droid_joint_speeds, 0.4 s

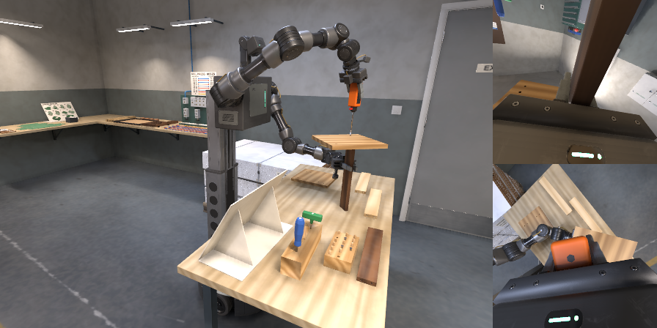R joints 124 6 -104 67 -65 34 100, 627 4 566, 21 39 -90, 88 -47 0, 42. L joints 27 -7 -4 64 -48 -2 -2, 659 -53 230, 58 -82 4, 82 58 -1, 17. Torso joints 877. Base. Camera 792 -1372 636, -45 84 -30, 88 47 1

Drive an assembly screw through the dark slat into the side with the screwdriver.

[-0.01, 0.00, 0.00, 0.00, 0.00, -0.01, 0.00, 0.71, 0.00, 0.00, 0.00, -0.01, 0.01, 0.02, -0.01, 1.00, -0.001, 0.000, 0.000, 0.000]
